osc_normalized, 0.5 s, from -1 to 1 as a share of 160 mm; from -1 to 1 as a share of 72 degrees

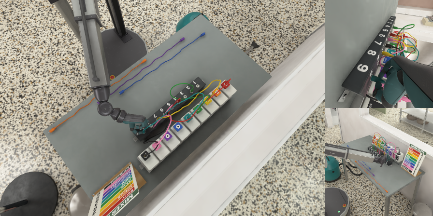R 869 -244 59, 86 -15 -50, 18 98 0, 0, tips 16 35 105, 19 57 103, 7 33 70, -8 29 64, -17 31 56. Base. Camera 1008 -258 948, -20 18 -96, 61 79 2

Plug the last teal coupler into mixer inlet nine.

[-0.013, 0.005, 0.037, 0.000, 0.000, 0.000, 0.99, -0.028, -0.140, 0.093, -0.026, 0.125, 0.087, 0.000, 0.000, 0.000, 0.002, 0.000, 0.007, 0.000, 0.000, 0.000, 0.000, 0.000, 0.000]
